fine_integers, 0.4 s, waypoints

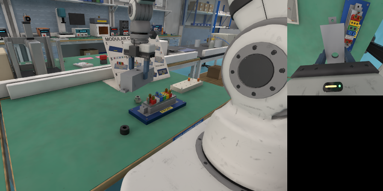R 491 -114 156, 1 0 -100, -95 -30 -1, 53. Base. Camera 26 275 346, 67 -61 -42, -66 -75 4
49089,-11360,15560,-25291,18545,-101,5294,0,0,0

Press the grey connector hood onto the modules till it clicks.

43346,-18285,13905,-22491,21951,-74,4296,-6,-1,1
